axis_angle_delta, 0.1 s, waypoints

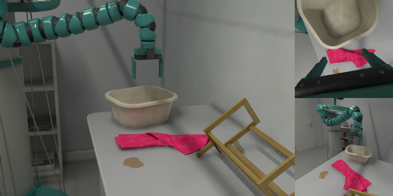R 669 182 260, 0 0 -100, 66 75 0, 110. Camera 1443 -1121 612, -49 82 -29, 86 51 1

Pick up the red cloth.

position: 2.6 -4.6 -3.2; rotation: -0.01 -0.03 -1.00 12.4
